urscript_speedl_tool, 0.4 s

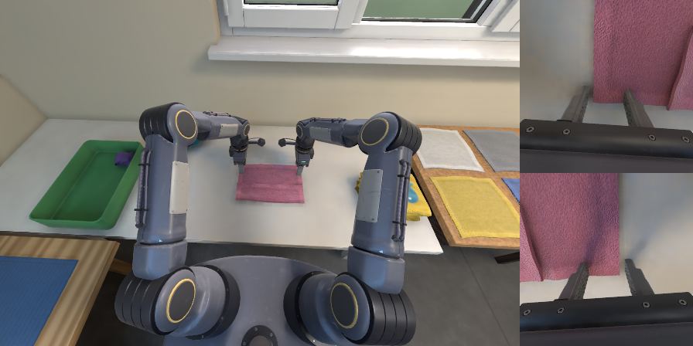R 172 714 525, -1 100 -4, 4 4 100, 50. L -79 714 534, 0 100 -4, -4 -4 -100, 48. Base. Head 3 55. Camera 728, 0 82 57, 100 0 0

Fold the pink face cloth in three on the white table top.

speedl(in_tool([0.000, -0.014, 0.001, 0.03, 0.00, 0.00]), a=5) # right
rq_move(180) # right
speedl(in_tool([-0.002, 0.014, 0.001, -0.03, 0.00, 0.00]), a=5) # left
rq_move(182) # left
set_base([0.000, 0.000, 0.000])
set_head([0.00, 0.00])
